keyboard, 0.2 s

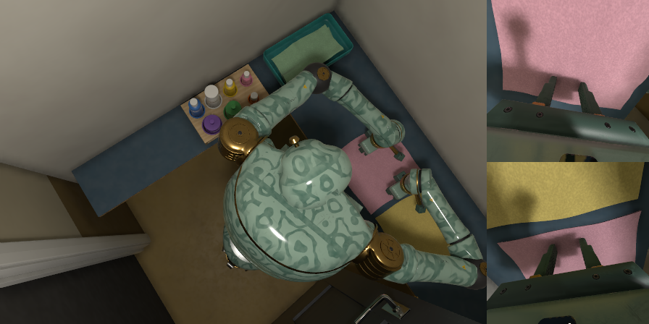R 547 1453 139, -1 100 1, -85 0 -53, 44. L 458 1456 289, -1 100 1, -85 0 -53, 43. Base. Camera 1472, 1 99 16, 100 -1 0

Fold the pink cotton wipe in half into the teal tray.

R> f3 L> a1 f2
